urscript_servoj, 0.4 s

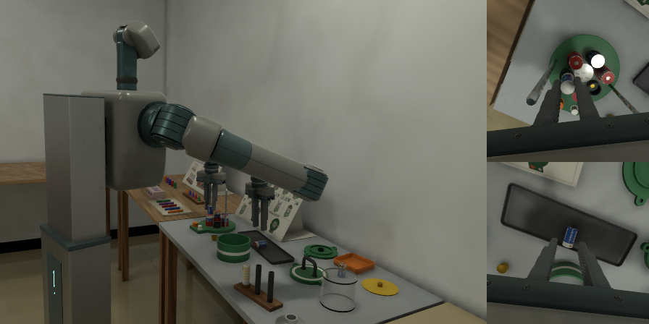R joints 64 36 -79 113 -116 93 82, 543 -152 855, 7 -1 -100, -14 -99 0, 40. L joints 87 36 -110 107 80 -70 -85, 560 175 849, 0 0 -100, 38 -93 0, 25. Torso joints 747. Base. Camera -546 -1138 1348, 70 70 -16, 71 -70 4
servoj([1.1125, 0.6323, -1.3824, 1.9772, -2.0199, 1.6162, 1.4317]) # right
rq_move(176) # right
servoj([1.5107, 0.6294, -1.9156, 1.8667, 1.4021, -1.2208, -1.4782]) # left
rq_move(206) # left
set_torso([0.747])
set_base([0.000, 0.000, 0.0000])

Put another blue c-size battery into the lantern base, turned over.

servoj([1.0586, 0.6245, -1.3715, 1.9103, -1.9981, 1.6025, 1.5180]) # right
rq_move(255) # left
set_base([0.000, 0.000, -0.0002])
